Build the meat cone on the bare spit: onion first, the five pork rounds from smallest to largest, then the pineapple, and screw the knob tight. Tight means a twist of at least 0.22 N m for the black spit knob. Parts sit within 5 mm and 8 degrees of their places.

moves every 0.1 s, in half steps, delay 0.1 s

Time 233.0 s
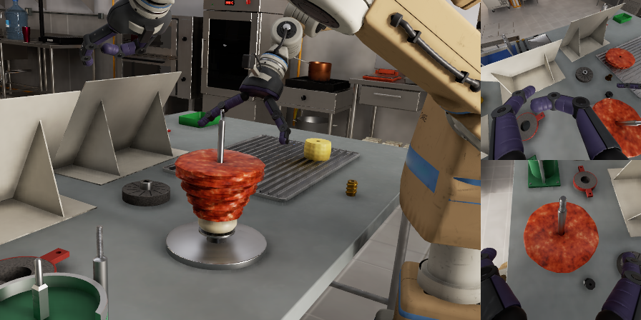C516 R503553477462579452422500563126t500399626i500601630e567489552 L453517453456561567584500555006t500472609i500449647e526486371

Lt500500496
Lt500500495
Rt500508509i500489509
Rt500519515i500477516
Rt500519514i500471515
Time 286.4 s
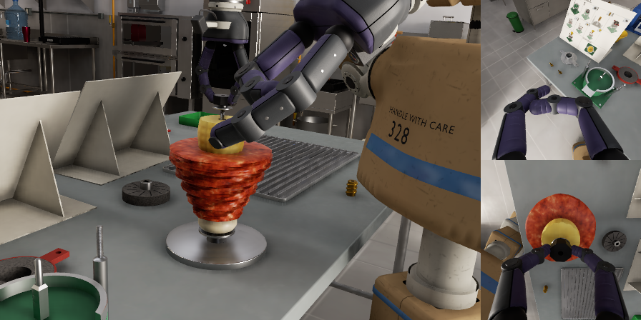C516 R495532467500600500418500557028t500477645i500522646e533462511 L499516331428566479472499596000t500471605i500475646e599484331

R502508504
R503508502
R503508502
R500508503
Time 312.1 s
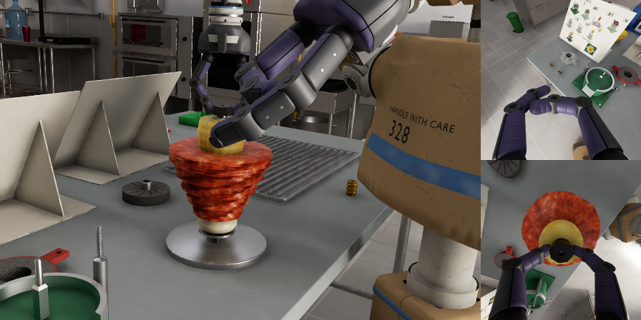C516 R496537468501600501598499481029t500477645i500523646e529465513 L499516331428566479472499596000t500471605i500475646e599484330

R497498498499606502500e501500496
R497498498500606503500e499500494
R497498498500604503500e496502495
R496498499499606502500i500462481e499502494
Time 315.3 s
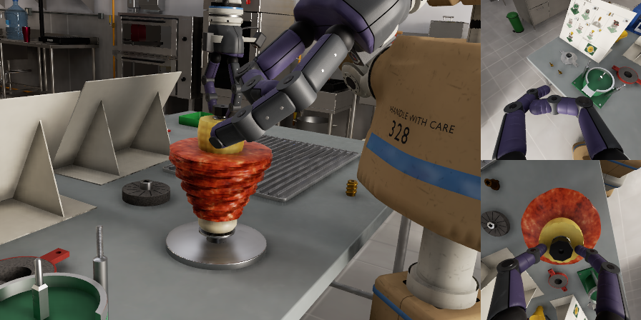C516 R495538467500600500562500422045t500469646i500531647e531463514 L499516331428566479472499596000t500472605i500475646e599484330

R503498502500394500500e494506495
R503498502500396500500
R502498504500396500500e499502494
R503498502500394500500e492504497
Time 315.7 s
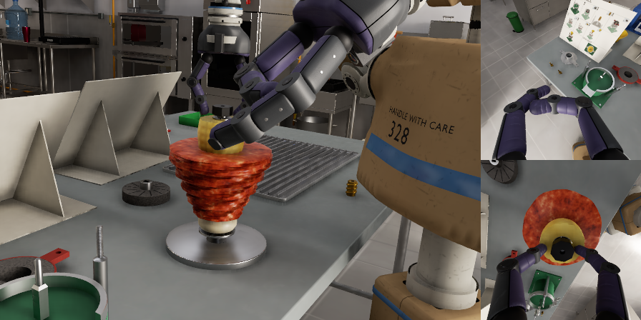C516 R495538467500600500599500490045t500469646i500531647e531463513 L499516331428566479472499596000t500471605i500475646e599484330

R502498501500396500500
R500498503500398500500e499502494
R502498504498396499500e494506498
R502498504498394499500
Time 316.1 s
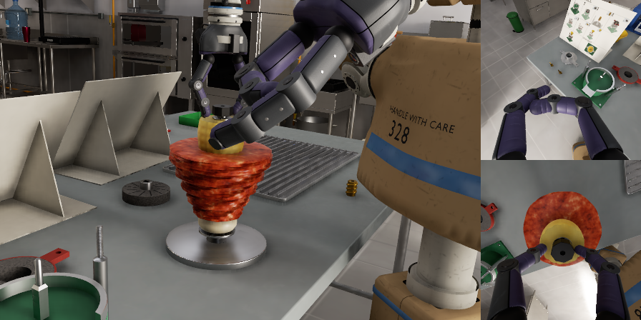C516 R495538467500600500577500563045t500469646i500531647e531463513 L499516331428566479472499596000t500472605i500475646e599484330

R503498502499394502500e498502496
R503498502499394502500
R502498504500394500500e496504495
R502498504500394500500e493506492
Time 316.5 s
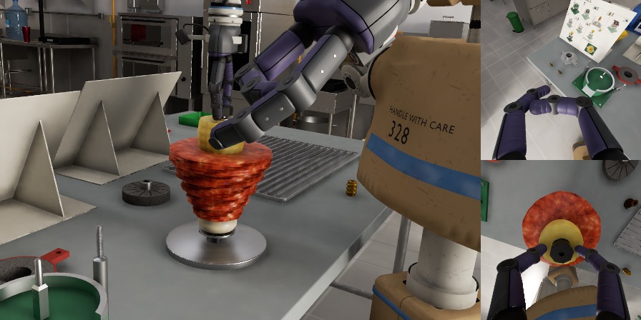C516 R495538468500600500508500600045t500469646i500531647e531463514 L499516331428566479472499596000t500471605i500475646e599484330

R502498501500398500500
R502498501500394500500e499500494
R503498502500394500500e495502496
R502498504498404499500
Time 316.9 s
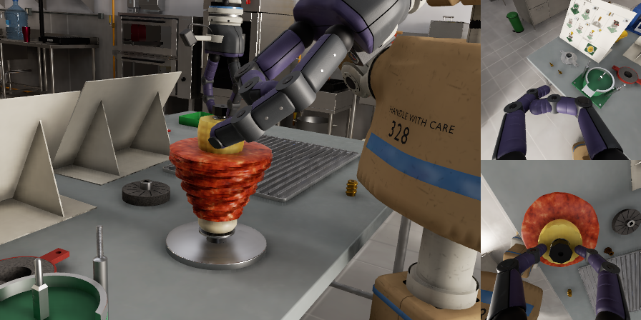C516 R495538467500600500435500576045t500469646i500531647e531463513 L499516331428566479472499596000t500472605i500475646e599484330

R500498503498440499500
R502498504500480500500
hold
hold
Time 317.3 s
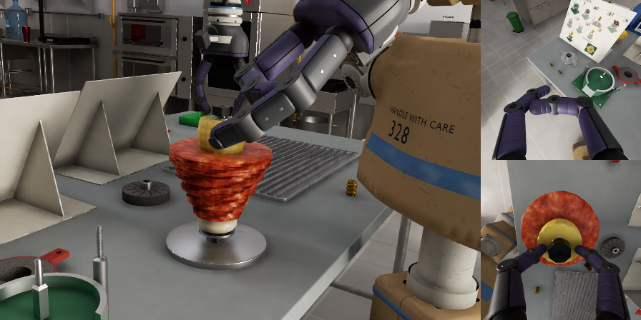C516 R495538468500600500412500547045t500469646i500531647e532462513 L499516331428566479472499596000t500471605i500475646e599484330

Rt500506500i500494500
R502498501500504500500t500510500
R502498501500506500500t500505500i500494500
R502498504500512500500t500499500i500494500
R500498503499546502500t500504499i500495499
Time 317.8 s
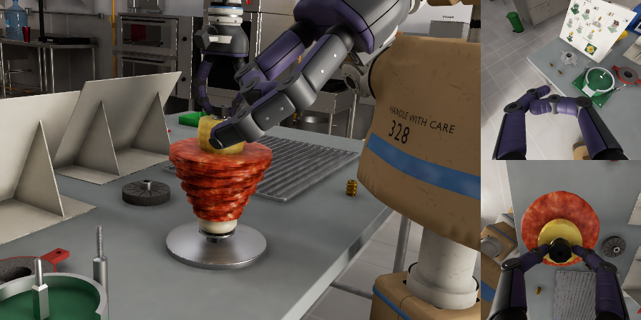C516 R495538467500600500413500550034t500474646i500525647e532462513 L499516331428566479472499596000t500471605i500475646e599484330

R500500503499584502500t500515495i500482493
R502500504500602500500t500526490i500469485
R502498504500604500500t500529488i500463481
R502498504500604500500e495506494
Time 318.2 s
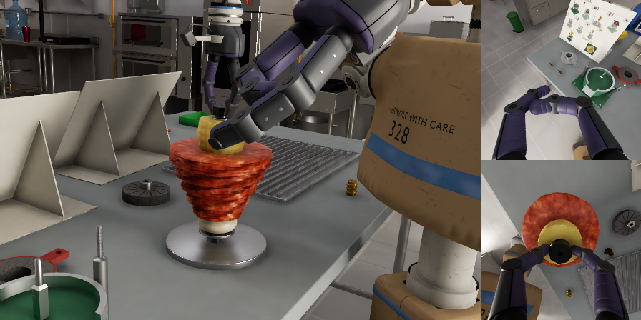C516 R495538467500600500450500587030t500475646i500522646e529464514 L499516331428566479472499596000t500472605i500475646e599484330

R503498502500604500500e503500492
R503498502500604500500t500526489i500464482e502500491
R503498502500604500500i500465483e500500493
R503498500500606500500t500525490
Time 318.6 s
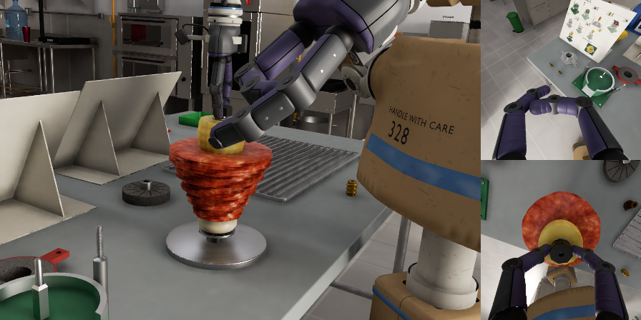C516 R495538468500600500527500596030t500477646i500523646e529465514 L499516331428566479472499596000t500471605i500475646e599484331

R503498500500604500500i500466484e498502493
R503498500500604500500t500524490
R503498500500604500500t500523490i500466484e498500493
R501498498500606500500e500498493
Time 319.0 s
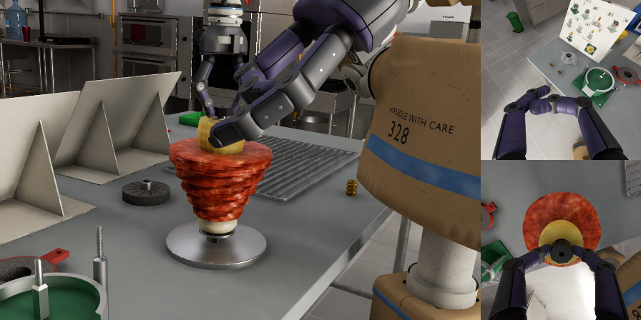C516 R495538468500600500587500549030t500477646i500523646e528465514 L499516331428566479472499596000t500472605i500475646e599484331

R501498498500604500500e500500493
R500498497500602500500e500502493
R500498497500602503500t500523490i500464483e500502493
R500496497500604503500e496504495
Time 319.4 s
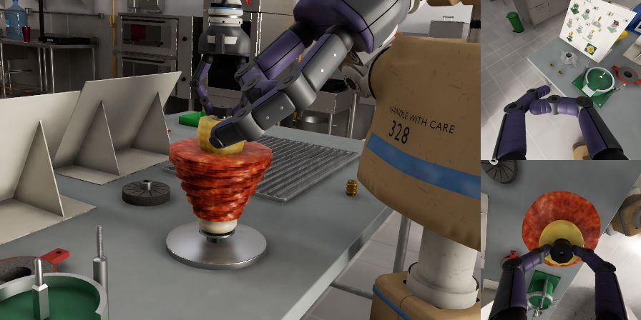C516 R496538468501600500596499471030t500478645i500524646e529465514 L499516331428566479472499596000t500471605i500475646e599484331

R498496496499604502500t500524490i500462481e498502493
R497498498500604500500e498502493
R497498498499604502500e498502493
R495498496499604502500i500463482e499500494
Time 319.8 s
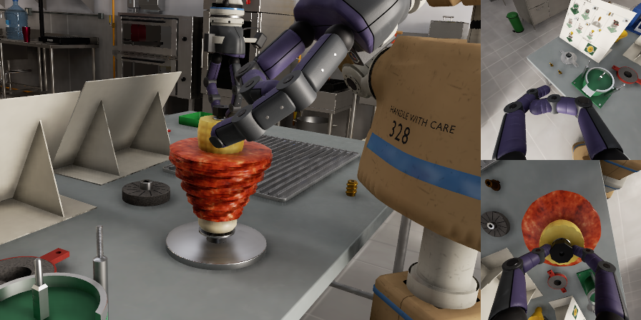C516 R496538468501600500547500412030t500478645i500523646e528465514 L499516331428566479472499596000t500471605i500475646e598484331

R496498499499604502500e499500494
R494498501500604503500e499500494
R494498501500606503500e499500494
R493498502499606502500e497502498
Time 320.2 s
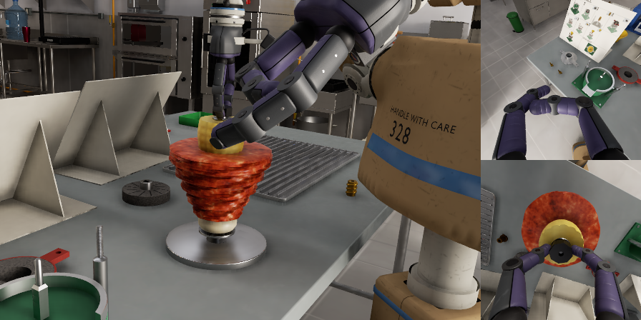C516 R496538468501600500471501404030t500476646i500522646e528465514 L499516331428566479472499596000t500471605i500475646e598484331

R495498504499606502500i500466483e500502497
R496498505500606500500
R496498505500600500500
R495498506499564502500
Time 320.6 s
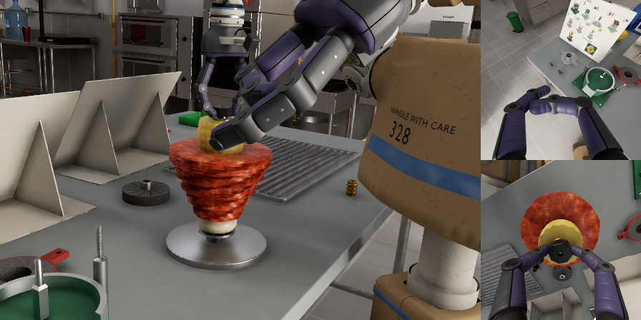C516 R496538467501600500412501453030t500476646i500522646e528465513 L499516331428566479472499596000t500471605i500475646e598484331

R496498512500524503500i500469485
Rt500524491i500471487e505494496
R498498513502504501500t500523491i500473488
Rt500522491
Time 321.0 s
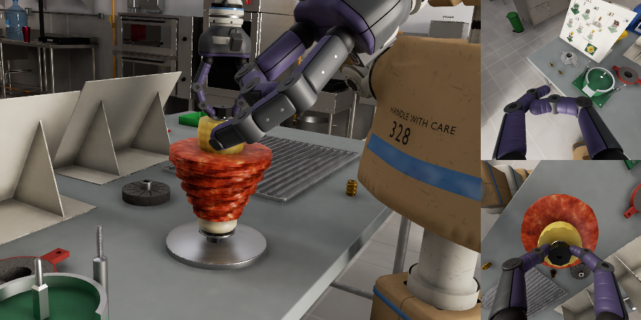C516 R496538466501600500402500478027t500476646i500520646e527466514 L499516331428566479472499596000t500472605i500475646e598484331

Rt500516494i500479492
Rt500506499i500493498
Rt500499500i500501500
Rt500497500i500503500
